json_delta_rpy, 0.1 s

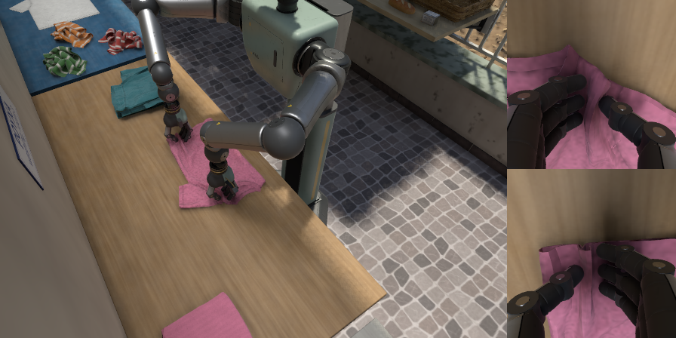R 434 -177 859, -1 0 -100, -100 0 1, 14, tips 0 -17 145, 23 14 146, 0 14 146, -23 14 147. L 438 174 859, 0 0 -100, 100 -1 0, 14, tips 0 17 145, 23 -14 146, 0 -15 146, -23 -16 146. Base. Camera 754 855 1898, -35 -53 -77, -83 56 -1

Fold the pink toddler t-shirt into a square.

{"right": {"position": {"x": -1.9, "y": 0.5, "z": -0.1}, "grip": 0.07, "thumb": {"thumb_x": 0.0, "thumb_y": 2.6, "thumb_z": 0.0}}, "left": {"position": {"x": -1.1, "y": 0.1, "z": -0.2}, "grip": 0.00, "thumb": {"thumb_x": 0.0, "thumb_y": -12.7, "thumb_z": -7.3}, "index": {"index_x": 0.0, "index_y": 8.0, "index_z": -3.2}, "middle": {"middle_x": 0.0, "middle_y": 8.0, "middle_z": -3.2}, "ring": {"ring_x": 0.0, "ring_y": 7.1, "ring_z": -3.2}}}
